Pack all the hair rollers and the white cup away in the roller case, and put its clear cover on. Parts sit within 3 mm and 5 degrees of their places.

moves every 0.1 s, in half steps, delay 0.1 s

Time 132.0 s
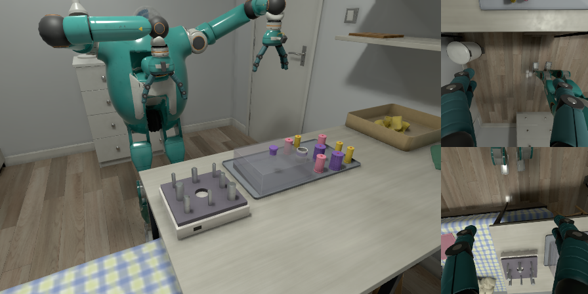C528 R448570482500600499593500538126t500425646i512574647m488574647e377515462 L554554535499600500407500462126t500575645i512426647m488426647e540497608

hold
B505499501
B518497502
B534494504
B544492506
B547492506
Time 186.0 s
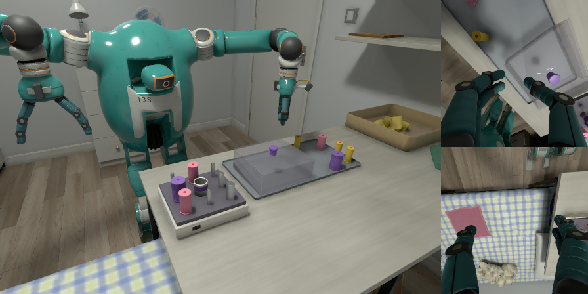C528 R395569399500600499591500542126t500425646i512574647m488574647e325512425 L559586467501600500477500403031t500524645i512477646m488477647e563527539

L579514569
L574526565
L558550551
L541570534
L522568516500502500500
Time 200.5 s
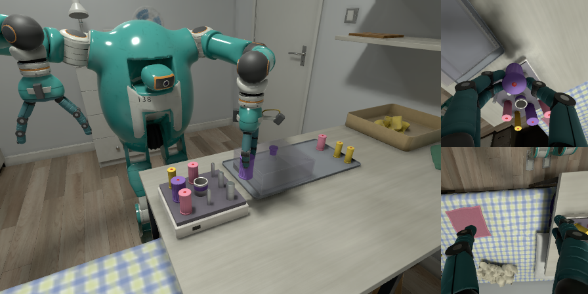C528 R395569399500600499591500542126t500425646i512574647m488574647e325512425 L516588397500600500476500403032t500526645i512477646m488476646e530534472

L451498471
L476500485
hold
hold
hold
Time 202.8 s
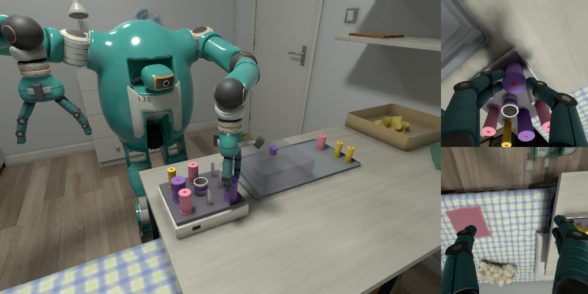C528 R395569399500600500591500542126t500425646i512574647m488574647e325512425 L507601392503600499477500403037t500529645i512475646m488474646e519541466

L512438509
L523430523t500498500i500500501
L545448546i500499500
L566476565i500499500
L576494572t500501500m500499500
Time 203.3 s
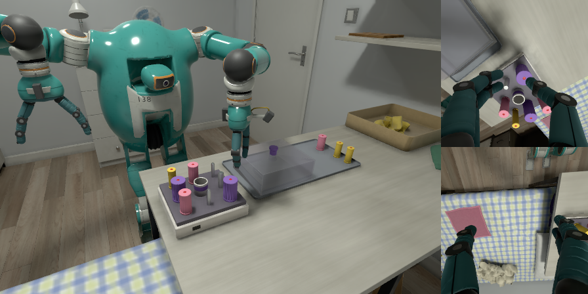C528 R394569399500600499591500542126t500425646i512574647m488574647e325512425 L515587399503600499477500403037t500528645i512473646m488473646e528534471

L578498573
L575500574
L575500574
L576500572501500503500
L576500572
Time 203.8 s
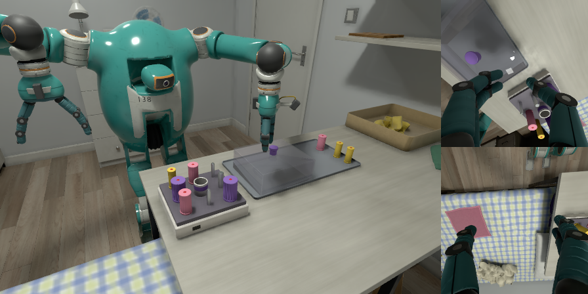C528 R395569399500600499591500542126t500425646i512574647m488574647e325512425 L536586420503600499477500403039t500529645i512473646m488473646e548535491

L574500572
L576500572
L576500572
L576500572
L575500574
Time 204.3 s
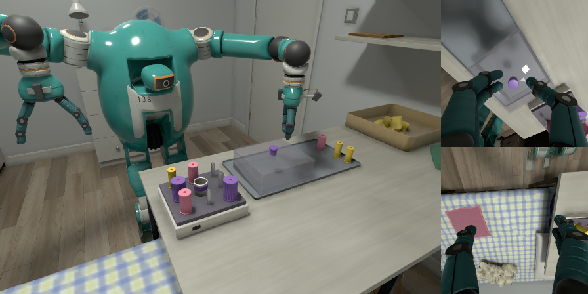C528 R395569399500600499591500542126t500425646i512574647m488574647e325512425 L557586440502600499477500403039t500529645i512473646m488472646e559533513

L575500574502500501500
L576500572
L576500572
L574500572
L576500572
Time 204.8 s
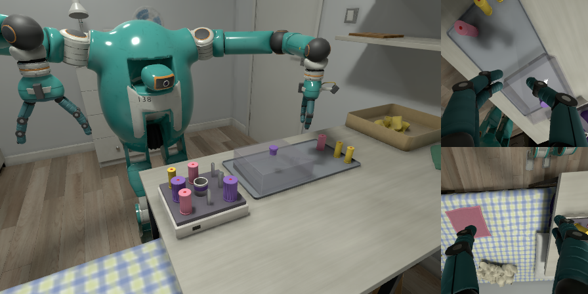C528 R395569399500600499591500542126t500425646i512574647m488574647e325512425 L578586460501600500477500403039t500529645i512473646m488472646e563528532

L574502572
L576506572
L571516569501502503500
L566530563
L550552548
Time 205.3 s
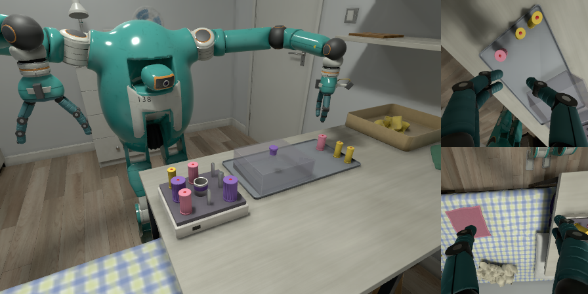C528 R395569399500600499591500542126t500425646i512574647m488574647e325512425 L598589480500600500476500403039t500529645i512473646m488472646e562525545

L533568531
L515568516
L505552504
L500528500
hold
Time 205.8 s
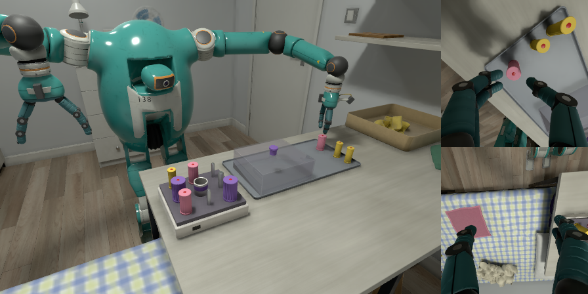C528 R395569399500600499591500542126t500425646i512574647m488574647e325512425 L604604486499600500476500403039t500529645i512473646m488472646e563530546

L500500500
hold
L500502500
L500518500
L502534501
L502538501
